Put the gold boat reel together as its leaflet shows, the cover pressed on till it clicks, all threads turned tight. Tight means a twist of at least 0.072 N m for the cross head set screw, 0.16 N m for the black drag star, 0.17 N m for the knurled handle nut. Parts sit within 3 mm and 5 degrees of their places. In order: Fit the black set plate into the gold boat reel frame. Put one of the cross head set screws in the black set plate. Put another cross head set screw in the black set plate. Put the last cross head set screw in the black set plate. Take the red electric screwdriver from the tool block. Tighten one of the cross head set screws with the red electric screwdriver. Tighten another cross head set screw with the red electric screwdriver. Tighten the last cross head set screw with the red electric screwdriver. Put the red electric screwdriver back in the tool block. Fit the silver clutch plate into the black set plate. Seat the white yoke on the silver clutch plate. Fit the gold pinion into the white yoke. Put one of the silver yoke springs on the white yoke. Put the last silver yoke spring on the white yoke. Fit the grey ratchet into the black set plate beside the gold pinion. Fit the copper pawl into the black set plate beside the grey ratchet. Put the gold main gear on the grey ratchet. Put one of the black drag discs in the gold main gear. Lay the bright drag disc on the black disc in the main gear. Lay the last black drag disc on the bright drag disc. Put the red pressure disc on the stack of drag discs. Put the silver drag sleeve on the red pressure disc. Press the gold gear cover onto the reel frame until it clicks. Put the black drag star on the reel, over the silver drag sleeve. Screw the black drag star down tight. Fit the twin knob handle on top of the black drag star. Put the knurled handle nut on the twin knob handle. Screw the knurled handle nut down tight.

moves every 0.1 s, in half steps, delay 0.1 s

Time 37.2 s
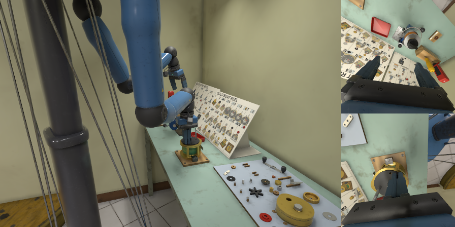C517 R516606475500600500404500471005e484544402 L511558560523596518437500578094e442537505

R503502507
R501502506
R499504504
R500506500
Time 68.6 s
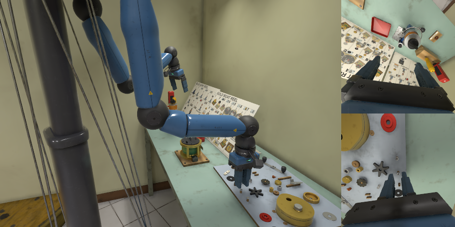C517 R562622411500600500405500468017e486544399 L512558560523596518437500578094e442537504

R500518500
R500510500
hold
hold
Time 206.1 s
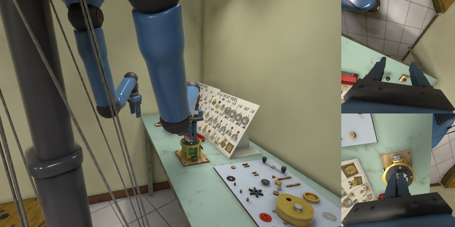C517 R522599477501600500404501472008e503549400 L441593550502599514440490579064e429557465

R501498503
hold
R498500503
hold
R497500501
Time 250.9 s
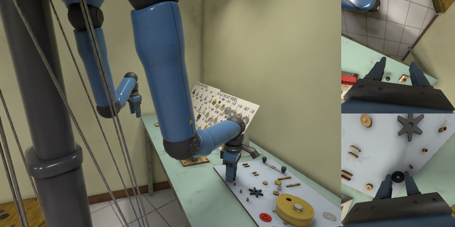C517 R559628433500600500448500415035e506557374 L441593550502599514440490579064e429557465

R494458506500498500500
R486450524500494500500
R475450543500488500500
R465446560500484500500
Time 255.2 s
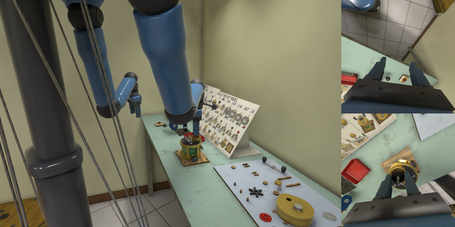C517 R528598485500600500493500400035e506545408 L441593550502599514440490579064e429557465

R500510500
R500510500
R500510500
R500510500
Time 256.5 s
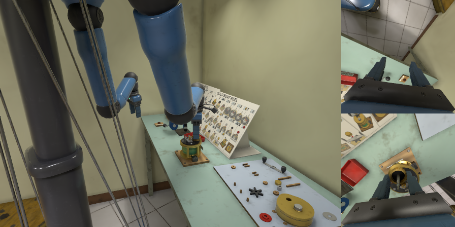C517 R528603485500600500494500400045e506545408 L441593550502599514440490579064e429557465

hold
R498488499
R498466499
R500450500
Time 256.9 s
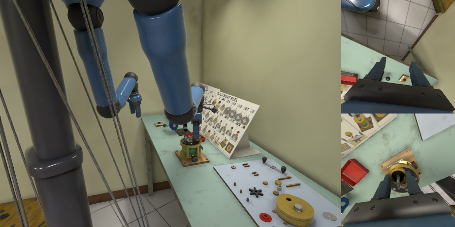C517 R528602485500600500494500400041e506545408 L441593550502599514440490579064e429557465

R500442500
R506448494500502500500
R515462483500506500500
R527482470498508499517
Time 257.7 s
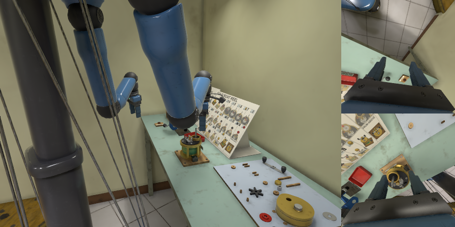C517 R536589475500600500485500401058e509547402 L441593550502599514440490579064e429557465

R567518426500520500500
R570520425500522500500
R570520425498522499500
R570520425498520499500
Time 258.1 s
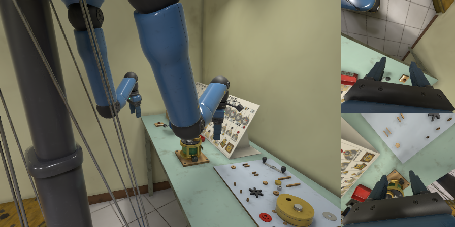C517 R553594457500600501467500406058e512552389 L441593550502599514440490579064e429557465

R570520425500520500500
R569520422500522500500
R571518423498522499500
R570518425498522499500
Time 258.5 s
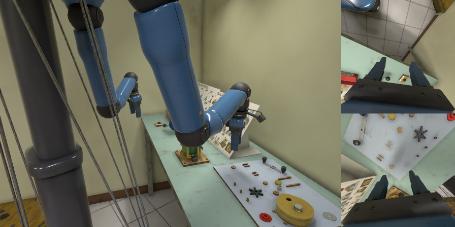C517 R569598440500600501452500412058e515554382 L441593550502599514440490579064e429557465

R570520425498522499500
R570520425498520499500
R570518425500520500500
R571518423501522498500
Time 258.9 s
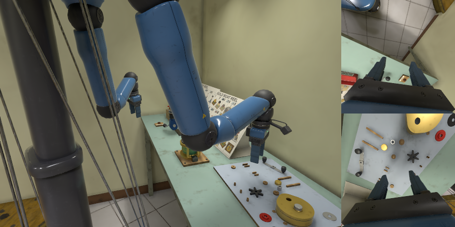C517 R583602425500600500440500420058e519553379 L441593550502599514440490579064e429557465

R571518423499522497500
R570518425498520499500
R570520425498520499500
R570518425500522500500
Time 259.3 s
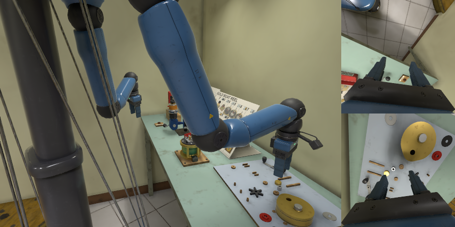C517 R598606408500600500427500431058e526552375 L441593550502599514440490579064e429557465

R567518426500522500500
R564516431499520497500
R558514437499516497500
R549516448498514499500
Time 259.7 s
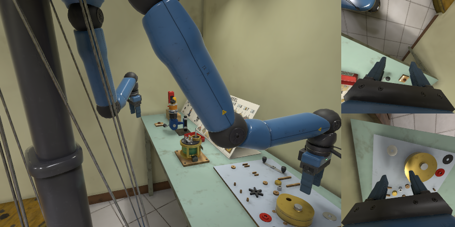C517 R613611391500600500417500444058e536547371 L441593550502599514440490579064e429557465

R537524461498512499500
R523528476
R511528490501502498500
R502520497
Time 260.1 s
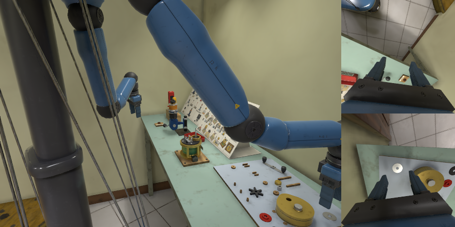C517 R622617382500600500413500451058e545542369 L441593550502599514440490579064e429557465

R500508500
hold
hold
hold
hold
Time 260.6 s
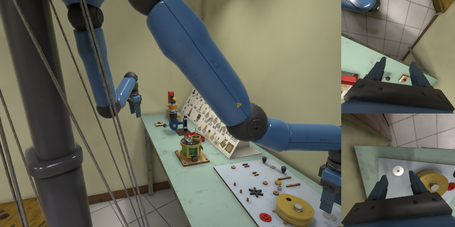C517 R622619382500600500413500451058e545542369 L441593550502599514440490579064e429557465

R499508497500502500486
R500518496
R502522497
R501522498
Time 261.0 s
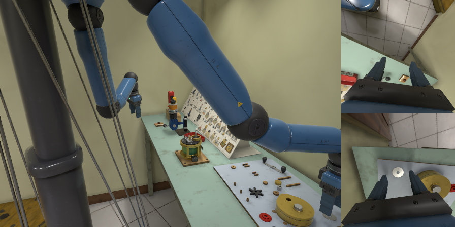C517 R623622381500600500412500452056e547541369 L441593550502599514440490579064e429557465

R498522499
R500522500
R500520500
R500516500
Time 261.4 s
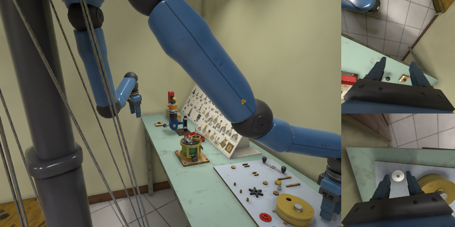C517 R623627381500600500412500452044e549539369 L441593550502599514440490579064e429557465

hold
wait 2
R500502500500500500486
hold
hold
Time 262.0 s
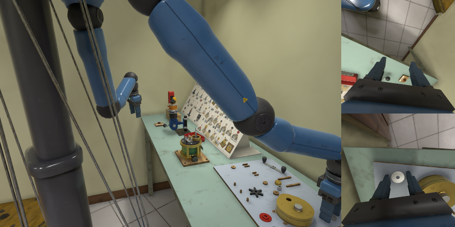C517 R622628381500600500412500452044e550539369 L441593550502599514440490579064e429557465

hold
hold
hold
hold
hold
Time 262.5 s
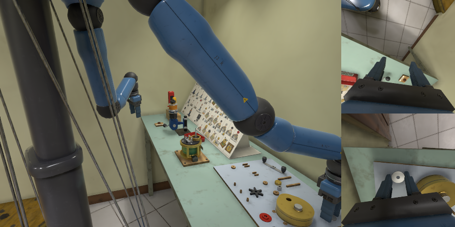C517 R623628381500600500412500452035e550539369 L441593550502599514440490579064e429557465

R500482500
R498460503
R487446514500496500500
R472440528500492500500
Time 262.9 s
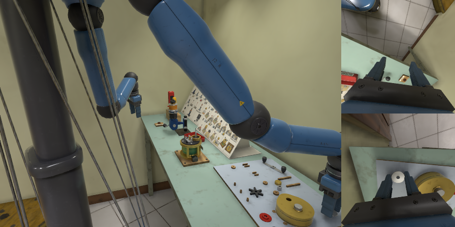C517 R622621382500600500413501451035e545542369 L442593550502599514440490579064e429557465

R453450549499486502500
R439464564499482502500
R435474571500480500500
R433478574502480501500
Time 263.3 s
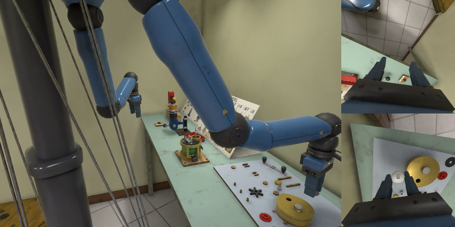C517 R611612393501600500418500442035e536547371 L441593550502599514440490579064e429557465

R431480573501480503500
R431480573499480502500
R431480573500478500500
R432480572502478501500
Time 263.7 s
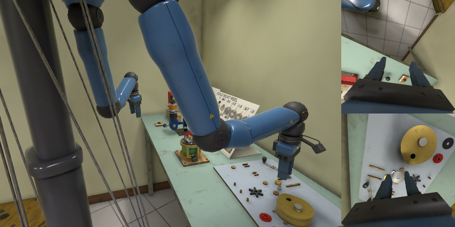C517 R596608410501600500428500430035e525552375 L441593550502599514440490579064e429557465

R434480573501480503500
R434480573499480502500
R432480572500480500500
R432480572502480501500
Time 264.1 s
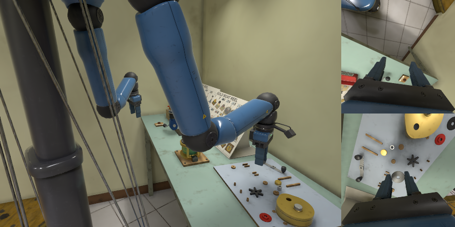C517 R579603428501600499442500418035e517554379 L441593550502599514440490579064e429557465

R434480573502480501500
R434478573502480501500
R434478573501480503500
R434480573499480502500
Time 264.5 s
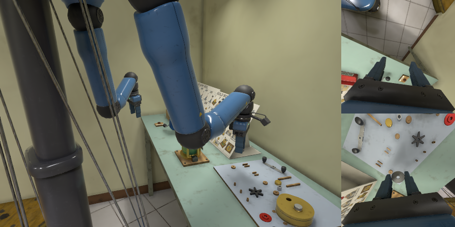C517 R566598442500600500454500411035e514554383 L441593550502599514440490579064e429557465

R434480573500480500500
R434478573502480501500
R432478572502480501500
R432480572500480500500
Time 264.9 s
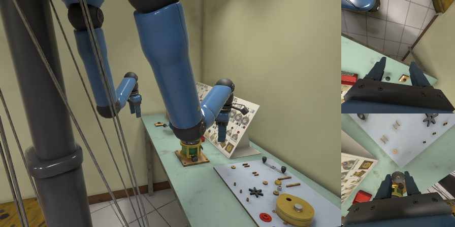C517 R552594459500600500468500405035e512552390 L441593550502599514440490579064e429557465

R435480571500480500500
R438478570502480501500
R443482562502482501500
R450484554500484500500
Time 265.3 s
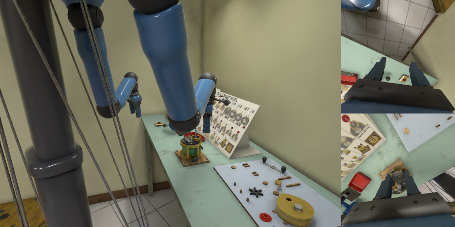C517 R537590474500600500484500401035e509548400 L441593550502599514440490579064e429557465

R459488543500488500500
R467494536502490501500
R479504525502494501500
R489512510500496500500
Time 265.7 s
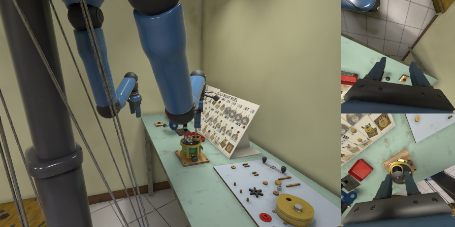C517 R529588484500600500493500400035e507544408 L441593550502599514440490579064e429557465

R496510502
hold
hold
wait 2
R498502499
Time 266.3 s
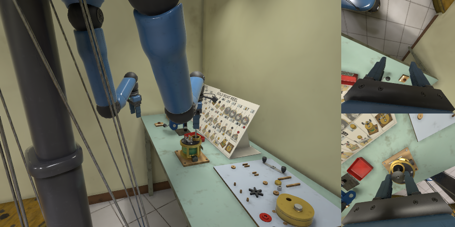C517 R528590485500600500494500400035e506544409 L441593550502599514440490579064e429557465

R497504501
R499506502
R500508500
R500508500
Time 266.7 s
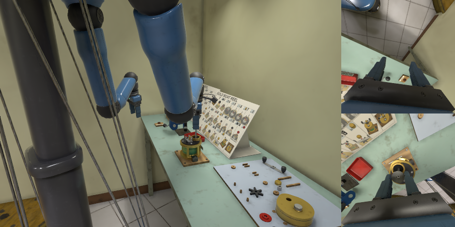C517 R528591485500600500494500400035e506544409 L441593550502599514440490579064e429557465

R500510500
R500510500
R498510499
R498510499
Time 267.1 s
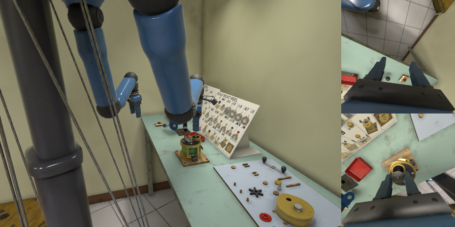C517 R528593485500600500494500400035e506544408 L441593550502599514440490579064e429557465

R500512500
R500498500
hold
hold
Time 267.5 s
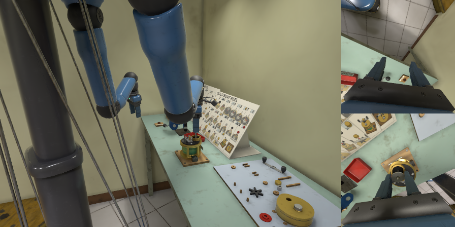C517 R528594485500600500494500400035e506544408 L441593550502599515440490579064e429557465

hold
hold
hold
hold
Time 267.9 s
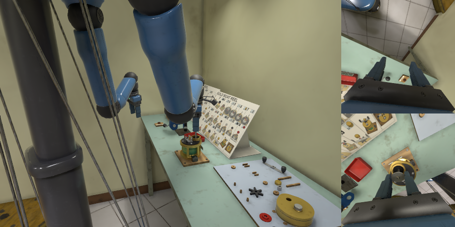C517 R527593485500600500494500400035e506544408 L441593550502599514440490579064e429557465

R500502500
hold
hold
R498502499
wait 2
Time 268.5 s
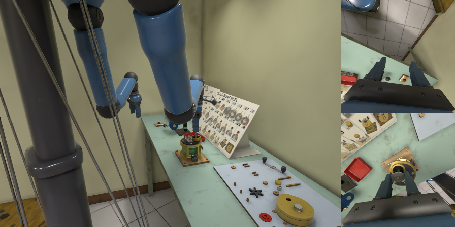C517 R527593485500600500494500400035e506544408 L441593550502599514440490579064e429557465

R501500498
hold
R501500498
R503500499
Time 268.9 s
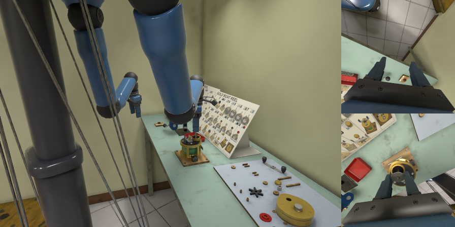C517 R527594485500600500494500400035e506544408 L441593550502599514440490579064e429557465

R502500501
R501498503
R499498502
R498498503
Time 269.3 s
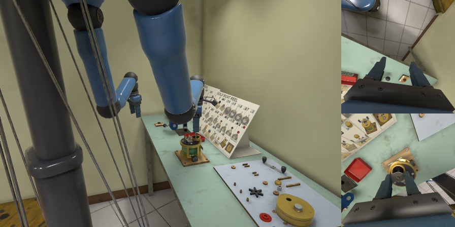C517 R528594485500600500494500400035e506544408 L441593550502599514440490579064e429557465

R497498501
R497498501502500501500
R498500499
R499500497
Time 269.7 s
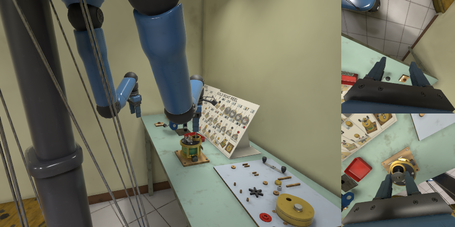C517 R527593485500600500494500400035e506544408 L441593550502599514440490579064e429557465

R500500496
R502502497
R502506501
R499510502
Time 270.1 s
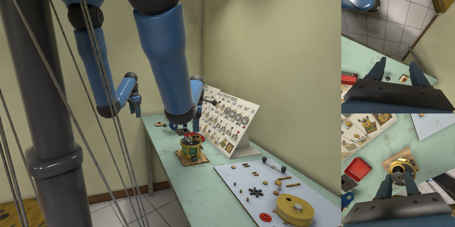C517 R527594484500600500494500400035e506545408 L441593550502599514440490579064e429557465

R499508502
R499508502
R498510499
R498510499
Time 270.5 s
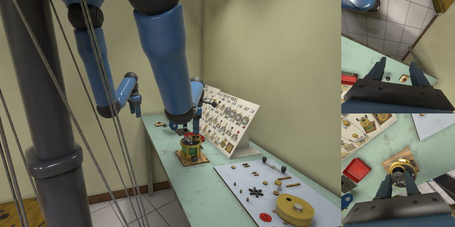C517 R528596485500600500494500400035e506544408 L441593550502599514440490579064e429557465

R500510500
R499510502
R499510502
R498508499
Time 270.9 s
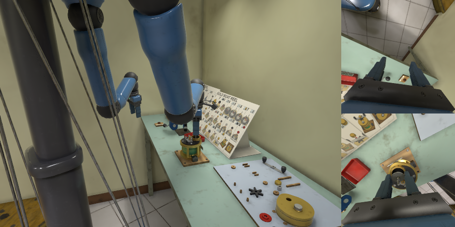C517 R528598485500600500494500400035e506545408 L441593550502599514440490579064e429557465

R498510499
R499510502
R499510502
R498508499
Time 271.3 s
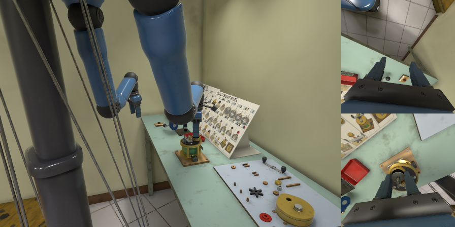C517 R528601485500600500494500400035e506545408 L441593550502599514440490579064e429557465

R498510499
R499508502
R499504502
hold
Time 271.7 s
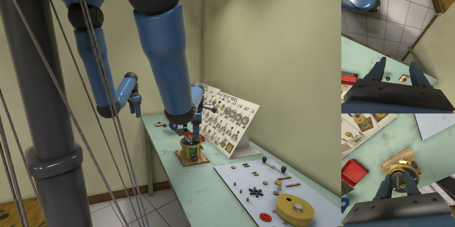C517 R528602485500600500494500400035e506545407 L441593550502599514440490579064e429557465

hold
R498500499500500500510
R498500499500500500506
hold
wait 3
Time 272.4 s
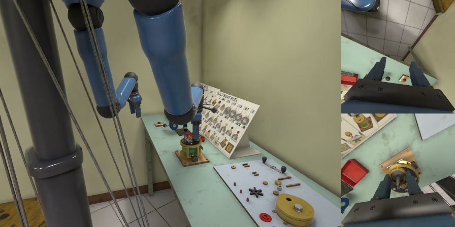C517 R527603485500600500494500400041e506545407 L441593550502599514440490579064e429557465

R500494500
R502474501
R502456501
R500446500
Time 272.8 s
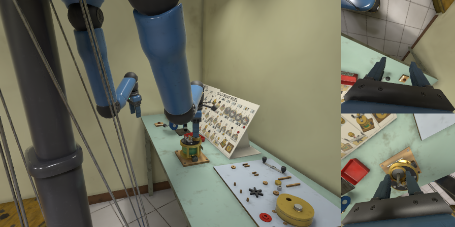C517 R527599485500600500494500400041e506545408 L441593550502599514440490579064e429557465

R500446496
R505456484500504500500
R513474470500508500517
R519494456499510502500
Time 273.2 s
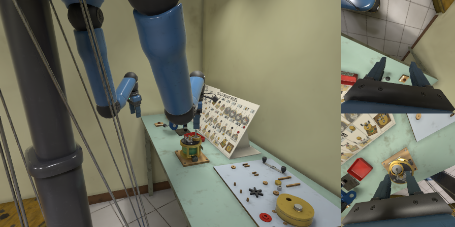C517 R528588482500600501492501400041e506545407 L441593550502599514440490579064e429557465

R523508441499514502500
R528516428500518500500
R532520417498520499500
R535522412498522499500
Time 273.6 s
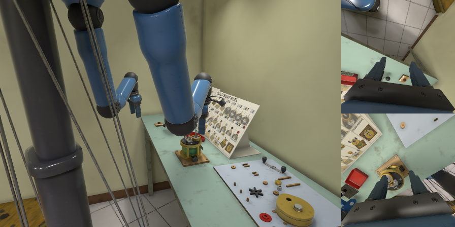C517 R534590468500600501480501402058e507550397 L441593550502599514440490579064e429557465

R536522407500524500500
R536524407500524500500
R538524408498522499500
R539524407498522499500
